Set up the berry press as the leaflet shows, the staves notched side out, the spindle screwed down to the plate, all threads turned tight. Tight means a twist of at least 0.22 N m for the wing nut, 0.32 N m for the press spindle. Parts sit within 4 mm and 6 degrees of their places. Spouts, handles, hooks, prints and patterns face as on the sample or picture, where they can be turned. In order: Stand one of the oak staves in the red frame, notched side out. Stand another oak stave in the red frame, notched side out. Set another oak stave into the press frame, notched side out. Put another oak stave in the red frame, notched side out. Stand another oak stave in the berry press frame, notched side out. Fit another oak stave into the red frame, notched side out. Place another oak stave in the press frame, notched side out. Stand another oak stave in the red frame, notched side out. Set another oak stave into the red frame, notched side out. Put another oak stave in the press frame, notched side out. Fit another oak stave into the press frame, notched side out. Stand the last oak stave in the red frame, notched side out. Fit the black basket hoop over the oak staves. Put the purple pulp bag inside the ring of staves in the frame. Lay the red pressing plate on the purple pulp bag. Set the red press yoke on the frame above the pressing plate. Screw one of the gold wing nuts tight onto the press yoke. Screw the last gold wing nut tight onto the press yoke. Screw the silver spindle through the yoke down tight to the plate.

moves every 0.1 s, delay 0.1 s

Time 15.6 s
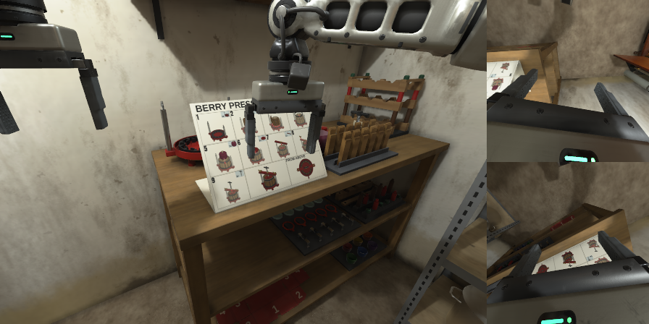C526 R518541336500600500402500481110e575497293 L430524319500600500402500480110e409487253 E489526

hold
R500498500 L500498500
R500494500e500494500 L500494500e500494500
R500488500e500487500 L500488500e500487500
R500483500e500482500 L500483500e499482500
R500478500e500479500 L500478500e500480500
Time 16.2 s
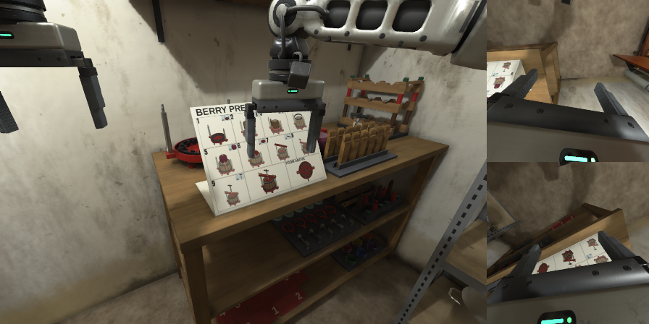C526 R518541336500600500402500481110e575497293 L430523319500600500402500480110e409487253 E489526

R500474500e499477500 L500474500e502478501
R500474500e499478499 L500474500e502478500
R500478500e500479500 L500478500e501479500
R500480500e500479500 L500480500e500479500
R500480500e500479500 L500480500e500479500
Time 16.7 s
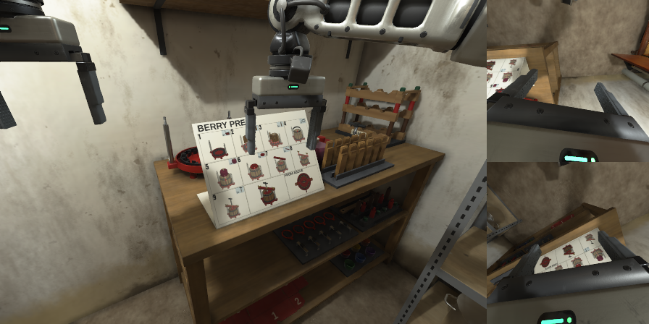C526 R518539336500600500402500481110e575497292 L430522319500600500402500480110e410486253 E489526

R500480500e500480500 L500480500e499480500
R500480500e500480500 L500480500e500480500
R500480500e500480500 L500480500e500480500
R500481500e500480500 L500481500e500480500
R500481500e500480500 L500481500e500480500
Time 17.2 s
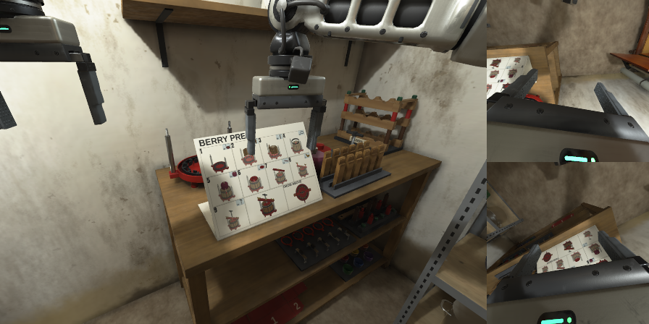C526 R518539336500600500402500481110e575496292 L430522319500600500402500480110e410486253 E489526

R500481500e500480500 L500481500e500480500
R500479500e500480500 L500479500e500480500
R500479500e500480500 L500479500e500480500
R500480500e500480500 L500480500e500480500
R500482500e500481500 L500481500e499480500
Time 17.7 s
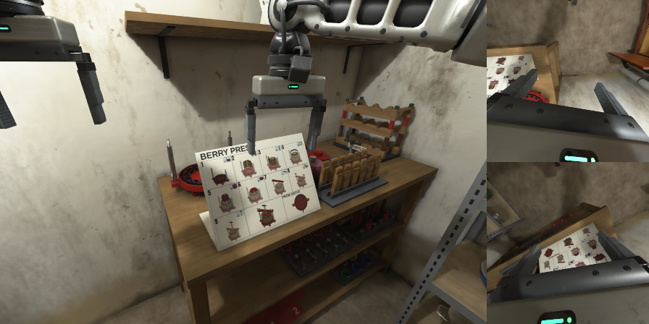C526 R518539336500600500402500481110e575496292 L430522319500600500402500480110e410486253 E489526

R500483500e501481501 L500483500e499480500
R500487500e502482501 L500487500e497481499
R500492500e501489501 L500493500e498488499
hold
R500500500
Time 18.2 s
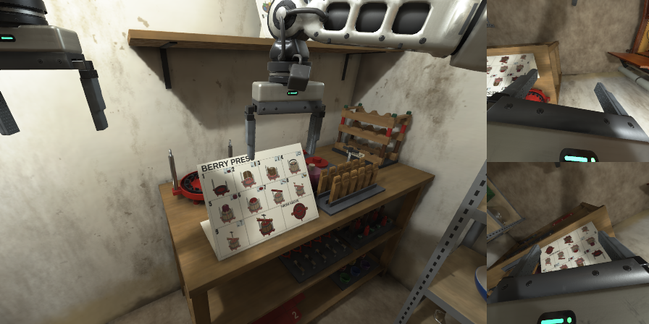C526 R518541336500600500402500481110e575497293 L430524319500600500402500480110e409487253 E489526

hold
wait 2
R499500500
R497504499499501501500
R493511496497503503500
R488520492495506505500
